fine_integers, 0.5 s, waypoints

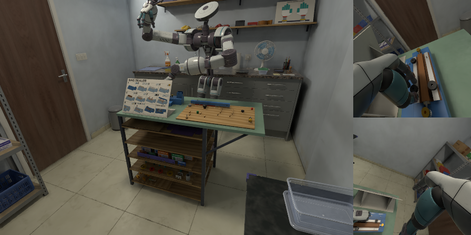R 650 -221 1494, 0 0 -100, 100 0 0, 119, tips 21 -14 152, 30 130 154, 6 130 155. L 659 -58 918, -1 1 -100, -61 79 1, 23, tips 22 -36 153, 34 -80 155, 8 -79 154. Base. Camera 1834 1043 1395, -70 -58 -41, -63 78 -4
64996,-22066,149431,-22190,-22218,-20,11900,2126,-1359,15190,2995,12957,15361,573,13026,15452,65868,-5776,91817,10118,-29719,-198,2299,2163,-3641,15287,3365,-8025,15484,833,-7934,15408,0,0,0

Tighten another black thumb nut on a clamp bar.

64971,-22066,149432,-22196,-22223,-16,11900,2125,-1353,15192,2996,12954,15362,572,13023,15453,65723,-5983,91857,21888,-22651,-151,2455,2162,-3544,15288,3363,-8053,15485,933,-8014,15407,1,7,0
